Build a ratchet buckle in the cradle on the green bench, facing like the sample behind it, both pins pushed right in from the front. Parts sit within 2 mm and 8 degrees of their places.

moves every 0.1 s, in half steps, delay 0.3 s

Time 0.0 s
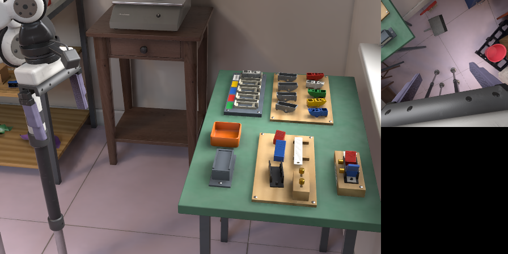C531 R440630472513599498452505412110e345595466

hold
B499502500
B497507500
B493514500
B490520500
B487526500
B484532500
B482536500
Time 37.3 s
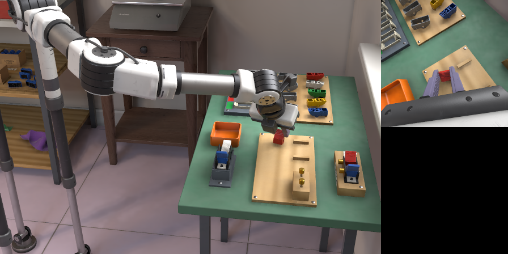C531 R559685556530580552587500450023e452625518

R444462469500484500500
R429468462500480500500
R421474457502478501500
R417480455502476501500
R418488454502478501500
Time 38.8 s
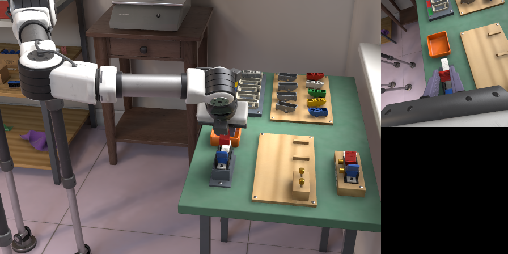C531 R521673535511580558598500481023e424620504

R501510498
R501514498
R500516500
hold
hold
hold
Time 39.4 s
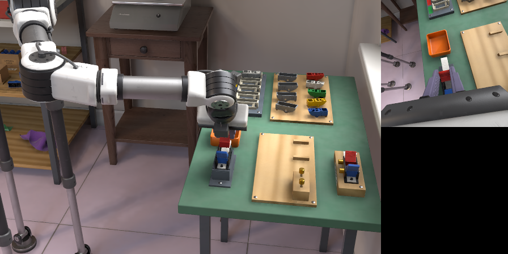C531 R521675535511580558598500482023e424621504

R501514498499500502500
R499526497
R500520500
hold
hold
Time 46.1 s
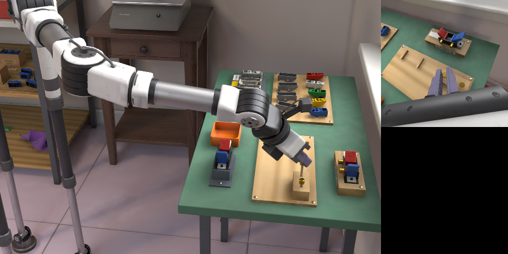C531 R565674507559575531547499412010e444622512

R474486512481482489500e458484480
R470494515478478487500e458486480
R468498514478476487500
R468500514475478487500
R468500514475478487500
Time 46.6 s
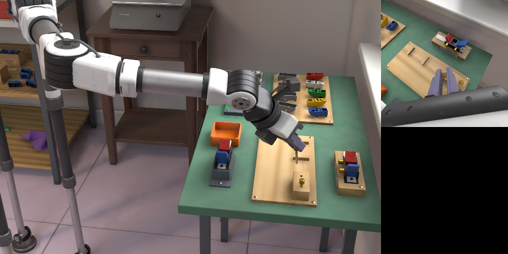C531 R560667510561574527556484419010e436617508

R468500514475478487500
R468500514475478487500
R468500514476478490500
R468502514476478490500
R468502514474478489500
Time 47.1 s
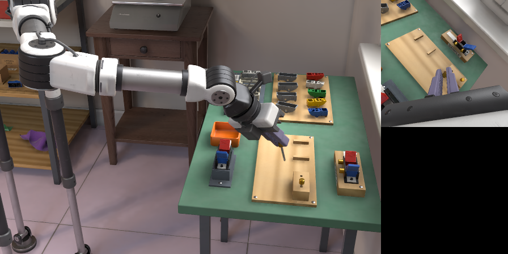C531 R552667514565573523567459438010e425615504

R470502515473478491500
R470502515473478491500
R468502514473478491500
R469502512473478491500
R468504514472478493500
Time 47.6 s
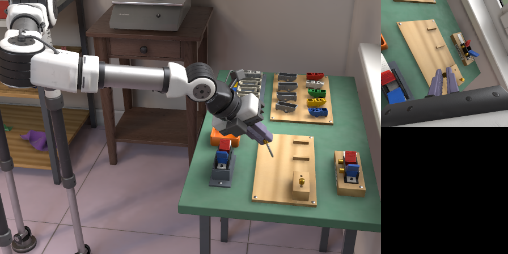C531 R543668517567572518573440466010e415612502

R468504514472478493500
R468502514472478493500
R469504512472480493500
R469506512471480494500
R468504514471480494500
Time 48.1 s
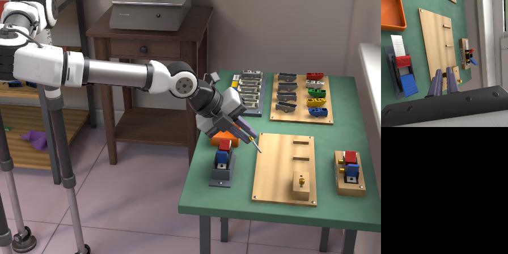C531 R535668521570570513571430498010e407608501

R468504514471480494500
R468506514471480494500
R470506515470480496500
R469506512470480496500
R468508514472480497500
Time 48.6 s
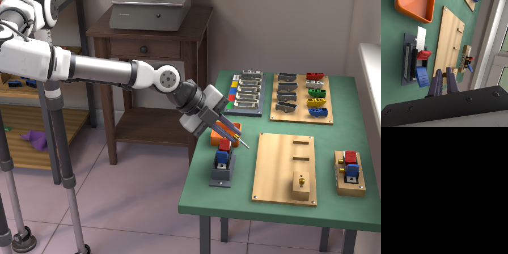C531 R526670525572569507564430531010e400604501

R468508514470480499500
R470508515469480498500
R471508513469480498500
R471510513470480499500
R471512513469480500500
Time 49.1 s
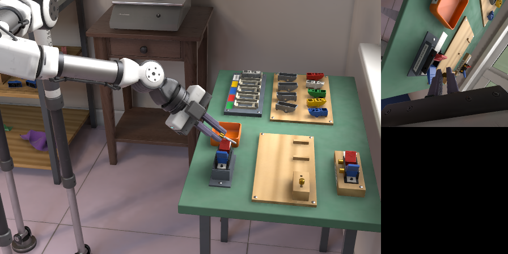C531 R518672529573568501553442561010e394603501

R471514513469480500500
R471516513469482500500
R474516512468482499500
R476520513468480502500
R481524512468480502500e498516499
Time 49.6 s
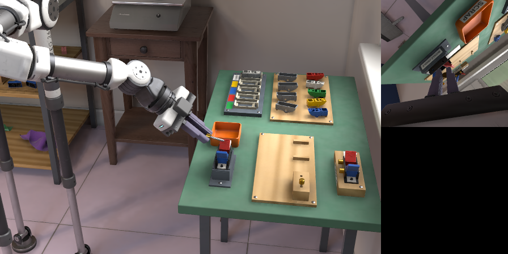C531 R510675532574567495539463584010e389603501

R486526508470482503500e494538499
R492526505473484502500e494546499
R498526503478486501500
R501522503486492501500e496540500
R502514501492496502500e495538501
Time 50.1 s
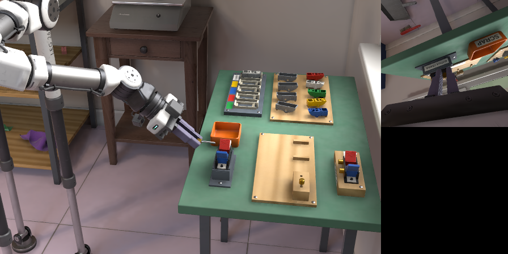C531 R504681535574566489524490597010e387608501

R500508500
R500502500
hold
hold
R500500500
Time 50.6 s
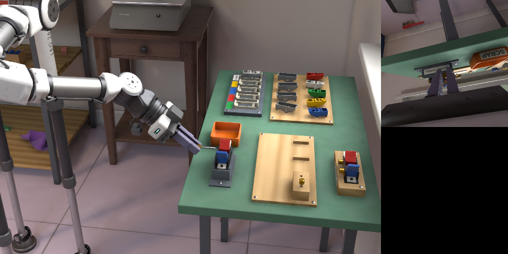C531 R504686535574565487518500598010e387617501

R499502497e495508501
R501502494500498500500e487514502
R506500494e493518503
R509500496e499518502
R510502499e504514500
R510502499e510504499
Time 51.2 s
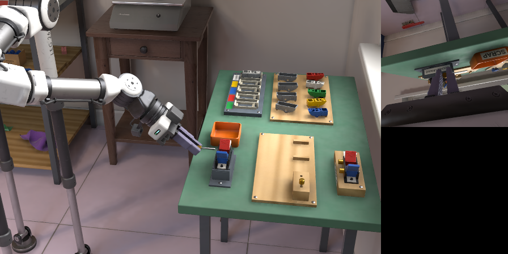C531 R505686535574565487517500598010e386618502

R511500497
R513498498
R513500498
R511500497
R510500499
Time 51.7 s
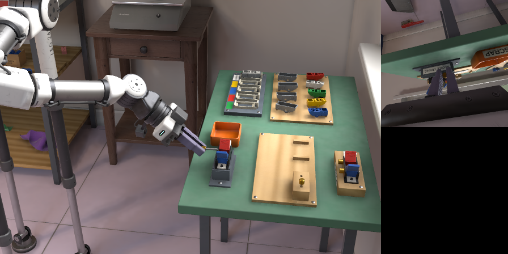C531 R508686534575565487517500599010e387621502

R510500499
R511500497
R511500497
R511500497
R513500498
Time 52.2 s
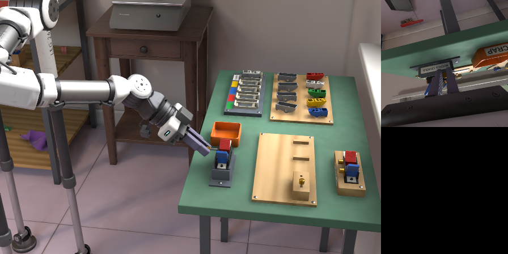C531 R511686533575565487517500599010e390621501

R512500500
R510500499
R508500498
R505500499
R505500499
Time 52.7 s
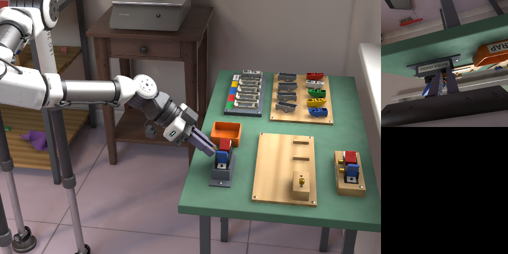C531 R514686533575565487517500598010e393621501

R505500499
R507500500
R510502499
R500502500
hold
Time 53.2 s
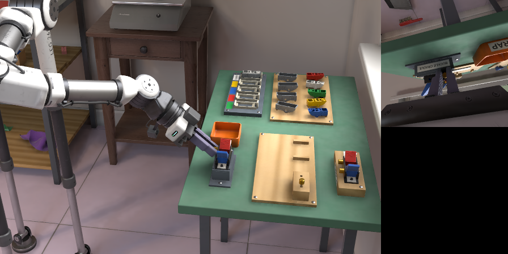C531 R515686533574566487517500598010e394620501

hold
hold
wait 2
R502500501500500500513
hold
hold
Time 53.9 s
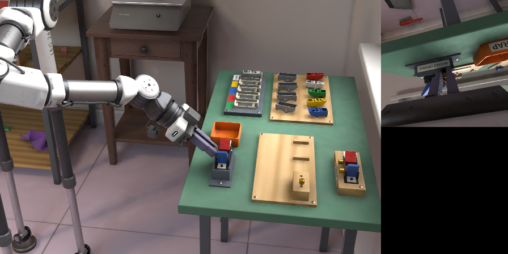C531 R515686533575565487517500598010e394621501

hold
hold
hold
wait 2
R498494499
R496488500
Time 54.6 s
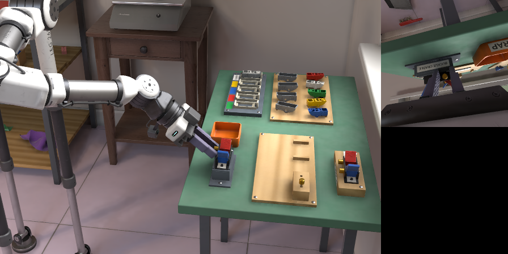C531 R515686533575565487517500598023e394621501

R490476501
R486466501501500498500
R487462499505504499500
R493462496512508500500
R503468495519512500500
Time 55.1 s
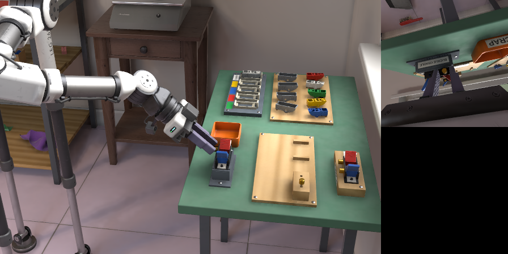C531 R514683533575565487517500598023e393618501

R511478490524514498500
R520484486528518496500
R523486486530520497500
R524490484531520500500
R525492482531520500500
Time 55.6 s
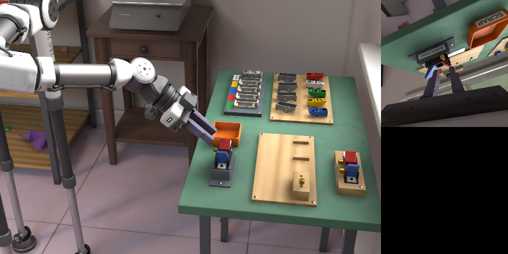C531 R513674531574566490527484595023e390613501

R524494484531520500500
R525494485531520500500
R525494485531520500500
R525496482530520501500
R525496482530520501500
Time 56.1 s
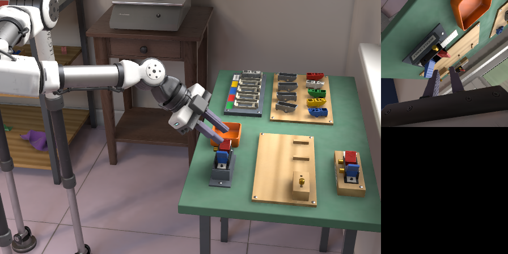C531 R520671527574567495543458580023e392616501

R525496482530520501500
R525498482530520501500
R524498484530520504500
R525498485530520504500
R526498483528522503500
